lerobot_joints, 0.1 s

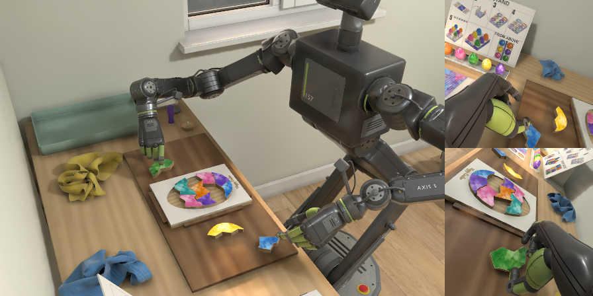R joints 44 40 -26 82 81 -89 -50, 513 -253 51, -4 1 -100, 33 94 0, 30, tips 16 15 108, 16 78 108, 6 43 74, -10 40 66, -21 39 60. L joints 53 93 -74 132 27 -21 122, 431 262 132, 32 -72 -61, -91 -41 1, 20, tips 15 -22 124, 15 -72 125, 6 -43 74, -10 -40 66, -22 -39 59. Torso joints 347. Base. Camera 1010 867 953, -45 -68 -58, -84 55 0
{"right_j1.pos": 43.8, "right_j2.pos": 40.1, "right_j3.pos": -26.0, "right_j4.pos": 82.1, "right_j5.pos": 81.0, "right_j6.pos": -88.5, "right_j7.pos": -49.8, "right_grip.pos": 31, "right_thumb_x.pos": 15.8, "right_thumb_y.pos": 15.4, "right_thumb_z.pos": 107.5, "right_index_x.pos": 15.8, "right_index_y.pos": 77.9, "right_index_z.pos": 107.9, "right_middle_x.pos": 6.4, "right_middle_y.pos": 43.2, "right_middle_z.pos": 74.3, "right_ring_x.pos": -9.6, "right_ring_y.pos": 40.2, "right_ring_z.pos": 66.2, "right_little_x.pos": -21.3, "right_little_y.pos": 39.5, "right_little_z.pos": 59.7, "left_j1.pos": 52.8, "left_j2.pos": 93.2, "left_j3.pos": -73.6, "left_j4.pos": 132.0, "left_j5.pos": 27.4, "left_j6.pos": -21.3, "left_j7.pos": 122.4, "left_grip.pos": 21, "left_thumb_x.pos": 15.2, "left_thumb_y.pos": -22.1, "left_thumb_z.pos": 124.2, "left_index_x.pos": 15.1, "left_index_y.pos": -71.8, "left_index_z.pos": 125.5, "left_middle_x.pos": 6.1, "left_middle_y.pos": -43.0, "left_middle_z.pos": 74.1, "left_ring_x.pos": -10.3, "left_ring_y.pos": -40.2, "left_ring_z.pos": 65.7, "left_little_x.pos": -21.7, "left_little_y.pos": -39.4, "left_little_z.pos": 59.1, "t1.pos": 347.4, "forward.pos": 0.0, "left.pos": 0.0, "turn_left.pos": 0.0}

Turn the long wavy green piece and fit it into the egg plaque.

{"right_j1.pos": 44.2, "right_j2.pos": 39.5, "right_j3.pos": -27.0, "right_j4.pos": 79.9, "right_j5.pos": 82.1, "right_j6.pos": -89.7, "right_j7.pos": -57.7, "right_grip.pos": 32, "right_thumb_x.pos": 15.8, "right_thumb_y.pos": 14.9, "right_thumb_z.pos": 107.6, "right_index_x.pos": 15.6, "right_index_y.pos": 78.7, "right_index_z.pos": 108.5, "right_middle_x.pos": 5.7, "right_middle_y.pos": 43.3, "right_middle_z.pos": 74.1, "right_ring_x.pos": -9.7, "right_ring_y.pos": 39.6, "right_ring_z.pos": 65.8, "right_little_x.pos": -21.1, "right_little_y.pos": 39.3, "right_little_z.pos": 59.0, "left_j1.pos": 52.8, "left_j2.pos": 93.2, "left_j3.pos": -73.6, "left_j4.pos": 132.0, "left_j5.pos": 27.4, "left_j6.pos": -21.2, "left_j7.pos": 122.4, "left_grip.pos": 21, "left_thumb_x.pos": 15.3, "left_thumb_y.pos": -22.0, "left_thumb_z.pos": 124.3, "left_index_x.pos": 15.0, "left_index_y.pos": -71.3, "left_index_z.pos": 125.4, "left_middle_x.pos": 6.0, "left_middle_y.pos": -43.2, "left_middle_z.pos": 74.4, "left_ring_x.pos": -10.4, "left_ring_y.pos": -40.4, "left_ring_z.pos": 65.8, "left_little_x.pos": -21.4, "left_little_y.pos": -39.3, "left_little_z.pos": 59.1, "t1.pos": 347.4, "forward.pos": 0.0, "left.pos": 0.0, "turn_left.pos": 0.0}
